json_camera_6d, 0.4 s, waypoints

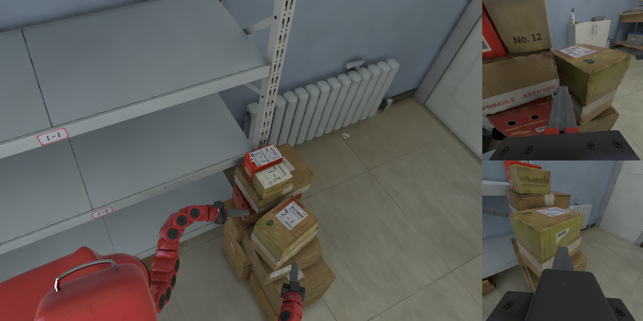R 204 403 1487, 16 -60 78, 98 20 -5, 0. L 20 216 1602, 90 5 42, 21 81 -55, 0. Camera 2189, 7 -58 -81
{"right": {"position": [0.204, 0.403, 1.487], "rotation": [0.128, -0.775, -0.619, 0.978, 0.200, -0.049], "gripper": 0.000}, "left": {"position": [0.020, 0.216, 1.602], "rotation": [0.369, -0.588, -0.720, 0.213, 0.807, -0.550], "gripper": 0.000}}

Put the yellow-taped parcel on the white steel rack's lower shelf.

{"right": {"position": [0.202, 0.395, 1.497], "rotation": [0.140, -0.782, -0.608, 0.977, 0.207, -0.041], "gripper": 0.000}, "left": {"position": [0.032, 0.222, 1.604], "rotation": [0.374, -0.564, -0.736, 0.209, 0.825, -0.526], "gripper": 0.000}}
